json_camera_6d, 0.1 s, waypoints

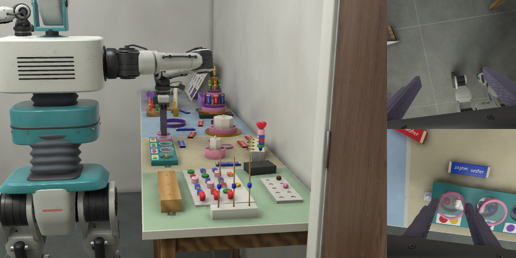R -133 9 2006, 0 97 24, 12 24 -96, 58. L -672 -207 1830, 0 97 24, 99 -3 12, 128. Base. Camera 556, 0 -97 -24
{"right": {"position": [-0.133, 0.009, 2.006], "rotation": [0.993, -0.028, 0.117, 0.120, 0.238, -0.964], "gripper": 0.058}, "left": {"position": [-0.672, -0.207, 1.830], "rotation": [-0.119, -0.242, 0.963, 0.993, -0.030, 0.116], "gripper": 0.128}, "base": [0.000, 0.000, 0.000]}

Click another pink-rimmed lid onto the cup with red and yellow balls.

{"right": {"position": [-0.133, 0.021, 2.009], "rotation": [0.993, -0.029, 0.115, 0.118, 0.244, -0.963], "gripper": 0.052}, "left": {"position": [-0.672, -0.207, 1.830], "rotation": [-0.119, -0.242, 0.963, 0.993, -0.030, 0.116], "gripper": 0.128}, "base": [0.000, 0.000, 0.000]}
